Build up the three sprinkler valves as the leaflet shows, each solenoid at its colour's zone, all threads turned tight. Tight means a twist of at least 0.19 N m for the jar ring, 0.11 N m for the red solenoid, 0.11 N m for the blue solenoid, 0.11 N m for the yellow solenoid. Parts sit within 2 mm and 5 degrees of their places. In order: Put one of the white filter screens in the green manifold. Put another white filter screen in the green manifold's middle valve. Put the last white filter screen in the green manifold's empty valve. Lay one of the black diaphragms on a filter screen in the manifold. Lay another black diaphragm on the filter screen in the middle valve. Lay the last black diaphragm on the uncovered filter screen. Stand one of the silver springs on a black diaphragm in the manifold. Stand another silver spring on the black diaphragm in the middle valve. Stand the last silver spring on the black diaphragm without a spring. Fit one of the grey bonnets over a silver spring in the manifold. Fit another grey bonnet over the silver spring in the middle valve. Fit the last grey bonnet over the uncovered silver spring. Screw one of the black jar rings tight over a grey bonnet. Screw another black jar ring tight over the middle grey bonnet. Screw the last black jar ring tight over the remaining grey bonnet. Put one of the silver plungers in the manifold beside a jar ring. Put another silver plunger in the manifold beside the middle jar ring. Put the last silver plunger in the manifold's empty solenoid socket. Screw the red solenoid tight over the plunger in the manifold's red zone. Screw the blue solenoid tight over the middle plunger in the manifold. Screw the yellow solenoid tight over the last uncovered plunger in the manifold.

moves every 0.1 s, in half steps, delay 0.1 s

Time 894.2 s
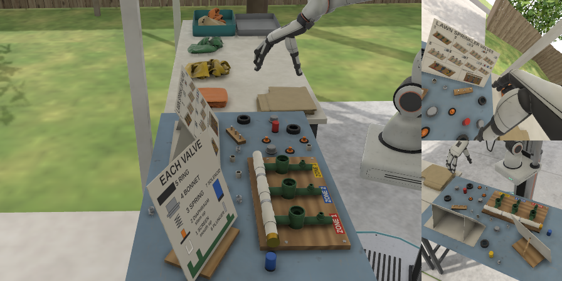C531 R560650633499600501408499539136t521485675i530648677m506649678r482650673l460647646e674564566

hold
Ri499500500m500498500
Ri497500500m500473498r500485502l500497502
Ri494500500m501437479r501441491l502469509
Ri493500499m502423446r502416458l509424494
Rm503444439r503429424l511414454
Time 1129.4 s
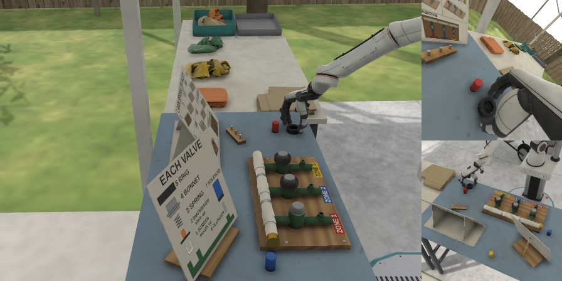C531 R580713635499600500454499589068t521522676i533611678m509611678r486557593l469556584e668588559

R503504499
hold
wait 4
R502498496
hold
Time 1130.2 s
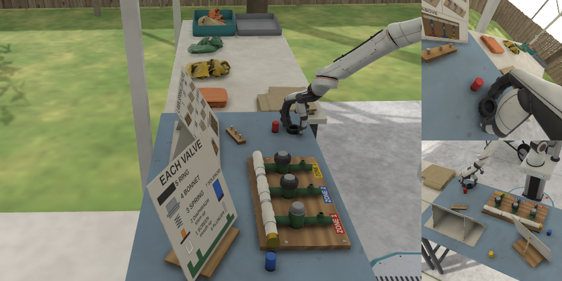C531 R580715635499600500454499589068t521522676i533611678m509611678r486557593l469556584e667589560

hold
hold
Rt500505500i500495500m500495500
hold
Rt500505500
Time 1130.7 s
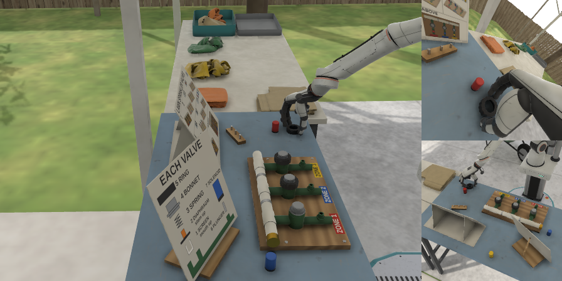C531 R580715635499600500454499589064t521524676i533609678m508609678r486557593l469556584e667589559

Rt500504500i500496500m500495500
Ri500496500
Rt500503500i500496500m500495500
Rt500499500i500496500m501501500
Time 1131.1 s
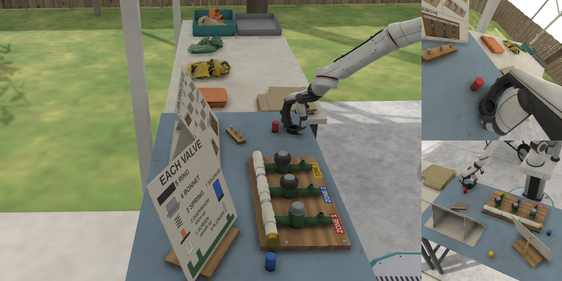C531 R580715635499600500454499589055t521528677i533604678m508604678r486557593l469556584e667589559

Rt500502500i500499500m500499500
Rt501507499i500498500m500497499r500500498l501500498
Rt501513498i500497499m500494498r500500496l501501496
Rt501513498i500496499r500500496
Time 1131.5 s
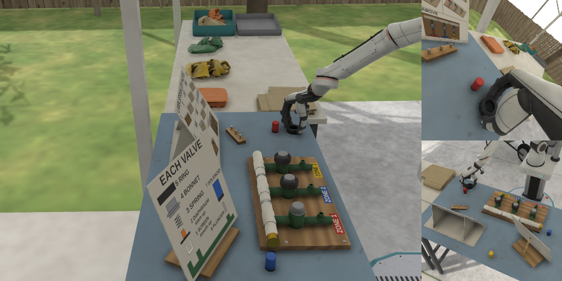C531 R580715635499600500454499589053t521528677i534603678m509603678r486557592l470556583e667589559

Rt501513498i499494499m500493499r500500496l501501496
Rr500500496l501501497
Rr500500496l501501497
Rr499501496l500501497
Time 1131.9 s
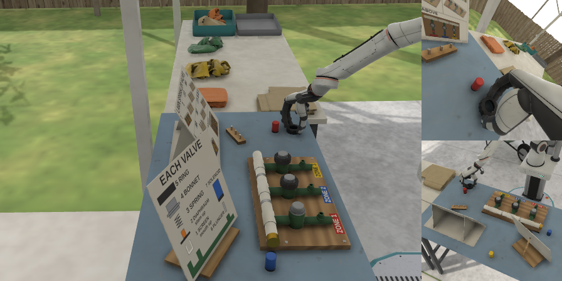C531 R580715635499600500454499589052t521529676i533602678m509602678r486557587l470557578e667589559

R503488499m500494498r499501496l500500497
R503472499r500501496l500501497
R501450494500498500500
R499430484500494500500r500501497l500501497
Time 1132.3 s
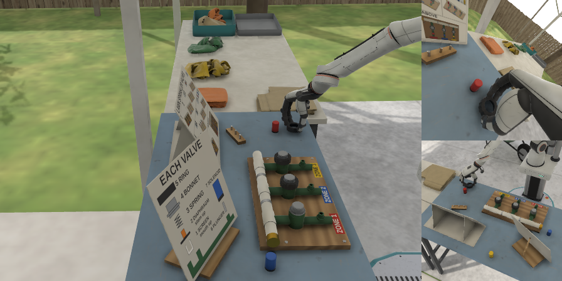C531 R580711635499600500454499589052t521529676i533602678m509602678r486558582l470558574e668588559

R496424465500486500500
R492426441500476500500r499502498
R489440424500466500500
R486454412500460500500
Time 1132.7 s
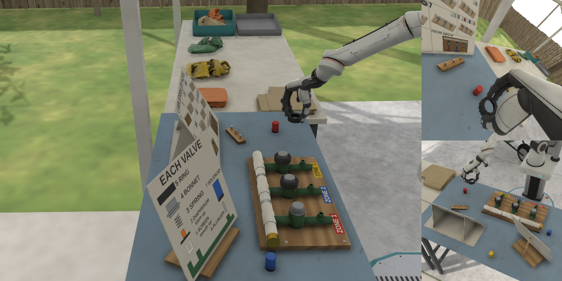C531 R579695626499600501442498582052t521529676i533602678m509602678r486559580l469559572e676582552

R487468405498458499500
R486474398498456499500
R485480400498456499500
R485484400496456500500
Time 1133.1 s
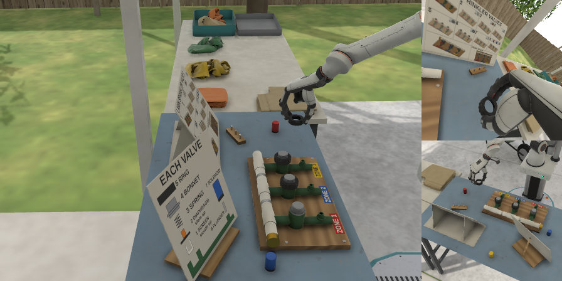C531 R576689606499600502420498560052t521529676i533602678m509602678r486560580l469559572e684577544

R484486402496456500500
R487488401496456500500
R486488398496456500500
R485488400496456500500
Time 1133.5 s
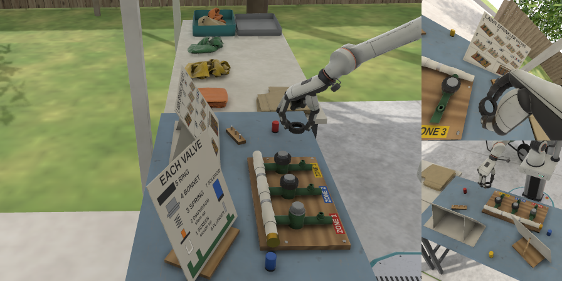C531 R572686585500600502405499531052t521529676i533602678m509602678r486560580l469559572e689576539

R483488399497456501500
R485490400497456501500
R486492398496456500500
R485492400496456500500
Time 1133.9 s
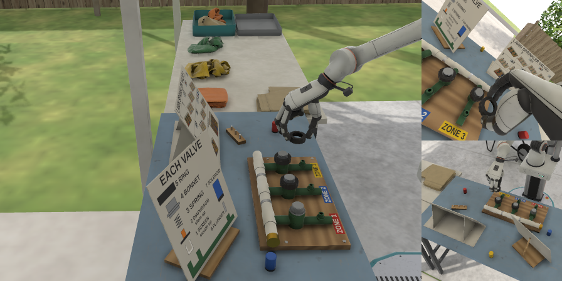C531 R569684563500600502400500498052t521529676i533602678m509602678r486560580l469559572e690575536

R485492400496456500500
R485492400496456500500
R487492401496456500500
R487490401496456500500
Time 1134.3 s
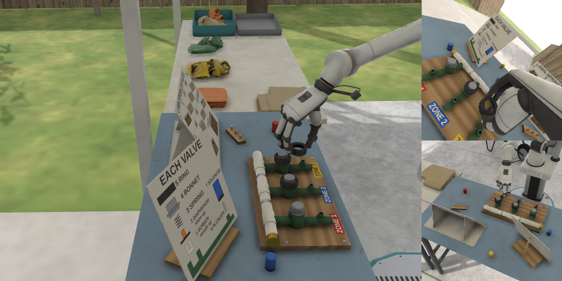C531 R565682542500600502406500466052t521529676i533602678m509602678r486560580l469559572e687576535

R485492400496456500500
R484492402496456500500
R485494400498456499500
R487492401497456501500
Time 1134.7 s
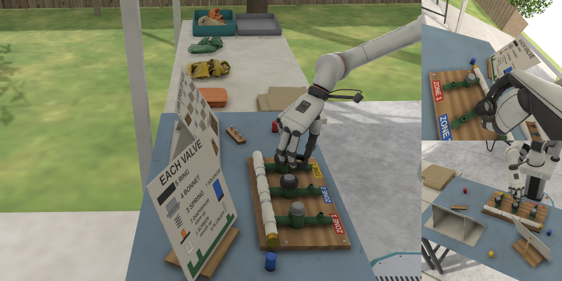C531 R562681520499600501423501437052t521529676i533602678m509602678r486560580l469559572e680577533

R487494401496456500500
R486498403496456498500
R487508410498460499500
R490516422497466501500
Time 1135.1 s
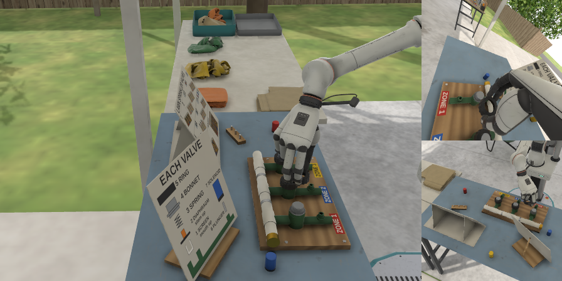C531 R558680499500600502447501415052t521529676i533602678m509602678r486560580l469559572e670581530

R493526439496474500500t500512498r500502499
R495538460496482500500
R499540479497490501500
R502534492
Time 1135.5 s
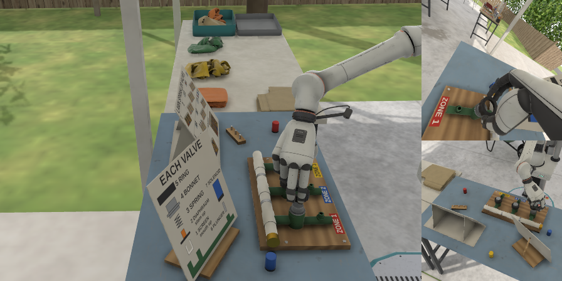C531 R556687487500600501463501407052t521529676i533602678m509602678r486561579l469559572e661586527

R503520499
hold
R501498503500500500500
hold
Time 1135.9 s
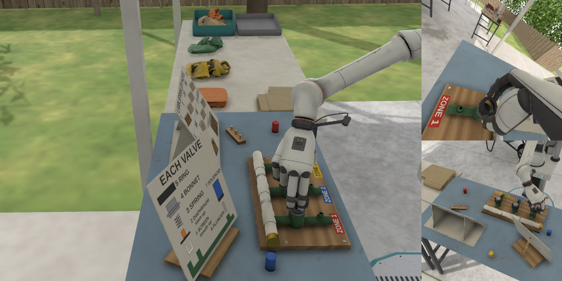C531 R556691486499600500464500407052t521529676i533602678m509602678r486561579l469559572e659587526

R502498501
hold
hold
R503498504
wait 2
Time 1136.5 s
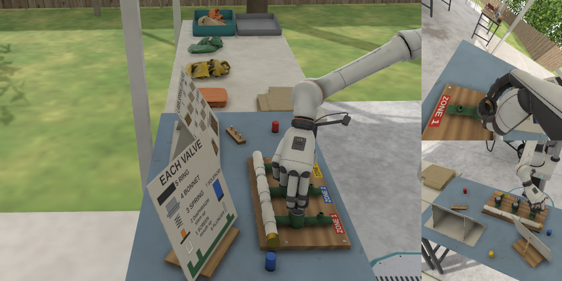C531 R556691487500600501464500407052t521529676i533602678m509602678r486561579l469559572e659587526

R502498501
hold
R502500501
R502506501
R503512499
R503514499
R502514501
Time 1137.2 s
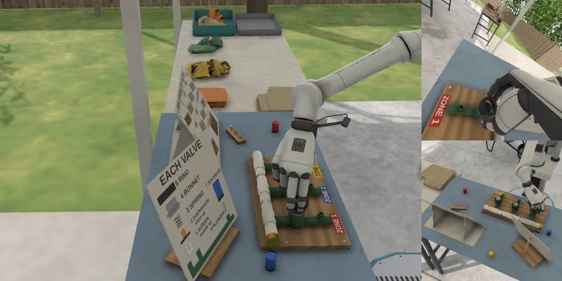C531 R556692486500600501464500407052t521529676i533602678m509602678r486561579l469559572e659588526

R502512501
R502510501
R502508501
R503508504
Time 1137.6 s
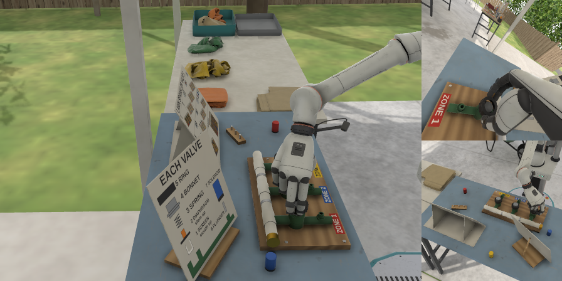C531 R556695486500600500464500407052t521529676i533602678m509602678r486561579l469559572e657589526

R503510504
R501510503
hold
hold
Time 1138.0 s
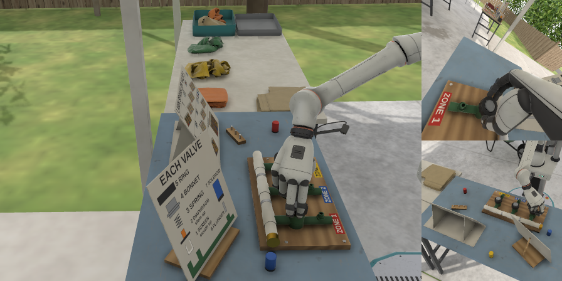C531 R556698486500600501464500407052t521529676i533602678m509602678r486561579l469559572e657589526

hold
R504498502499514502500
R504498502499532502500
R502498501500552500500
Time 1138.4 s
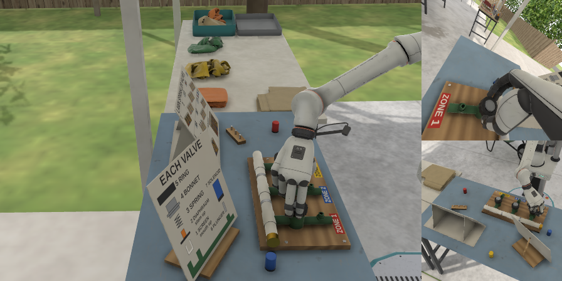C531 R556698486499600500457500410052t520529676i533602678m509603678r486561579l469559572e658588526

R502498501500566500500
R504498502499564502500
R504498502501556503500
R504498502502548501500
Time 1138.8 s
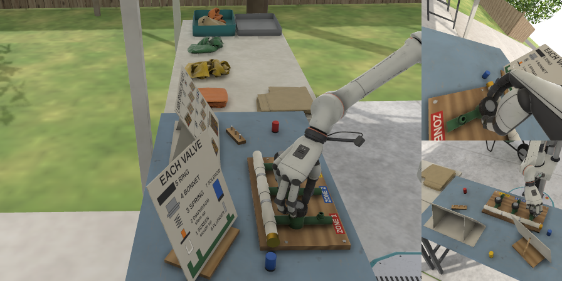C531 R556698486500600499422499437052t520530676i533602678m509603678r486561579l469559572e667583524

R502498501502540501500
R502500501502534501500
R504498502502530501500t503512498
R504498502501530503500
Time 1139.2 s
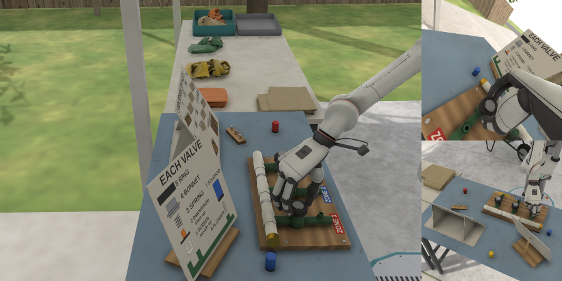C531 R556698486500600499407500463052t520530676i533602678m509603678r486561579l469559572e671581522

R504500502502528501500
R502498501502526501500
R502498501502526501500
R504500502502528501500
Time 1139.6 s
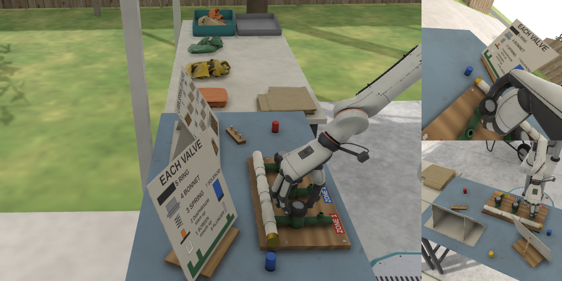C531 R556698486499600499402499483052t521530676i533602678m509603678r486561579l469559572e674580521

R502500501502532501500
R502498501502538501500
R502498501503542499500
R502500501503540499500
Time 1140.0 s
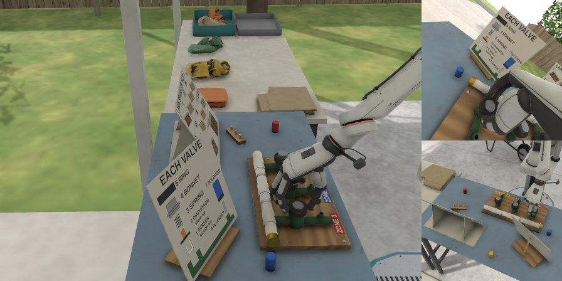C531 R556698486499600499400499508052t521530676i533602678m509603678r486561579l469559572e674580518

R502498501502536501500
R502498501502522501500
hold
hold
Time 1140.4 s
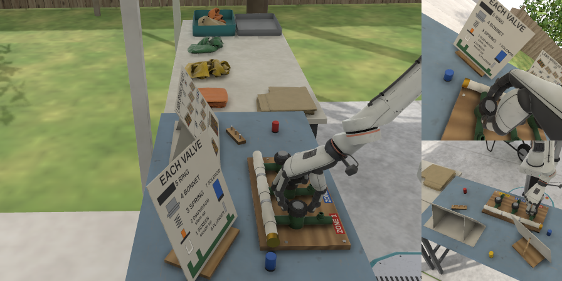C531 R556698486499600499404499529052t521530676i533602678m509603678r486561579l469559572e673581515

R492496494501500507500t502509499i500495499m500495499
R480494486503500512500t501504500i500498500m500498500
R468492478t501501500i500502500m500501500
R460498477t501503499i500505500m500504500
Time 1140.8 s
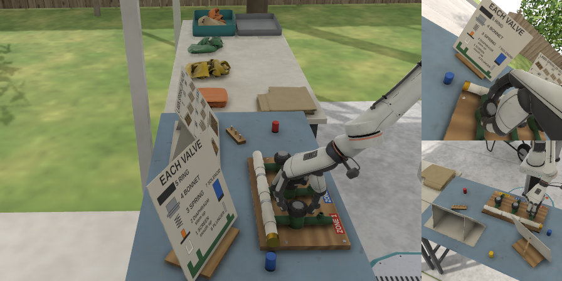C531 R554697484494600501404494529054t521524677i533599678m509600677r486561579l469559572e672582514

R455500488501500503500t499504499i500505500m500505500
R453500500t499505499m500503500
R456498514
R462498529t496506499
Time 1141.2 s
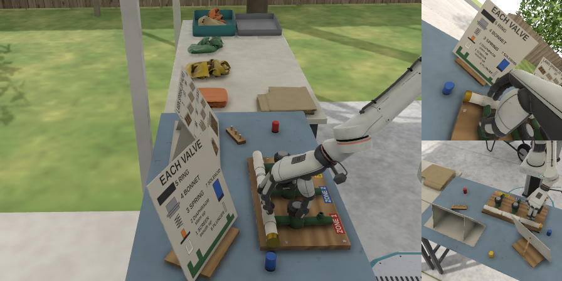C531 R544697481494600501405493529061t524523677i533605678m509605678r486561579l469559572e666586511

R472498540t495505499
R481498549
R499498555t489501500
R513500552t491497500
